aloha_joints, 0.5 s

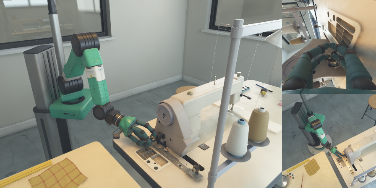R joints 44 41 125 -28 -58 -164, 567 -352 41, 89 -31 -33, -25 25 -93, 0, tips 18 -6 147, 18 7 147, -18 17 147, -18 -17 147. Torso joints 608. Camera 642 -1097 601, -14 90 -42, 99 15 -1
[0.768, 0.707, 2.179, -0.486, -1.007, -2.859, 0.00, 0.018, -0.006, 0.147, 0.018, 0.007, 0.147, -0.018, 0.017, 0.147, -0.018, -0.017, 0.147, 0.608]

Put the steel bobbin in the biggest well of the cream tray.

[0.841, 0.702, 2.146, -0.630, -0.983, -2.855, 0.00, 0.018, -0.003, 0.145, 0.018, 0.002, 0.144, -0.018, 0.011, 0.145, -0.018, -0.010, 0.144, 0.608]
